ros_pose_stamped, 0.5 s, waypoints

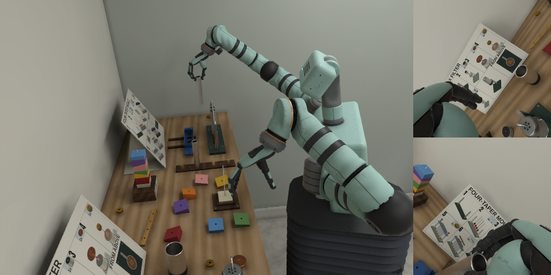R 609 -297 1254, 0 1 -100, 94 35 1, 19, tips 13 22 104, 20 54 105, 5 54 105. L 247 420 1222, -9 19 -98, -93 -37 1, 81, tips 13 10 103, 18 -89 104, 3 -90 105. Base. Camera 120 1108 1748, 28 -83 -47, -96 -28 -9
right_pose: {position: {x: 0.6088, y: -0.2971, z: 1.2538}, orientation: {x: -0.572, y: -0.820, z: -0.007, w: 0.002}}
right_gripper: {position: 0.0190}
right_thumb: {thumb_x: 0.0133, thumb_y: 0.0224, thumb_z: 0.1043}
right_index: {index_x: 0.0196, index_y: 0.0540, index_z: 0.1052}
right_middle: {middle_x: 0.0051, middle_y: 0.0542, middle_z: 0.1047}
left_pose: {position: {x: 0.2474, y: 0.4198, z: 1.2224}, orientation: {x: -0.822, y: 0.560, z: 0.091, w: 0.056}}
left_gripper: {position: 0.0806}
left_thumb: {thumb_x: 0.0127, thumb_y: 0.0103, thumb_z: 0.1033}
left_index: {index_x: 0.0178, index_y: -0.0890, index_z: 0.1043}
left_middle: {middle_x: 0.0034, middle_y: -0.0895, middle_z: 0.1052}
base: {forward: 0.0000, left: 0.0000, turn_left: 0.000}

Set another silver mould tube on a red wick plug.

right_pose: {position: {x: 0.5802, y: -0.3847, z: 1.2235}, orientation: {x: -0.525, y: -0.851, z: -0.003, w: 0.007}}
right_gripper: {position: 0.0045}
right_thumb: {thumb_x: 0.0150, thumb_y: 0.0400, thumb_z: 0.0987}
right_index: {index_x: 0.0181, index_y: 0.0440, index_z: 0.1022}
right_middle: {middle_x: 0.0049, middle_y: 0.0456, middle_z: 0.1018}
left_pose: {position: {x: 0.2473, y: 0.4201, z: 1.2223}, orientation: {x: -0.822, y: 0.560, z: 0.092, w: 0.057}}
base: {forward: -0.0001, left: 0.0000, turn_left: -0.001}
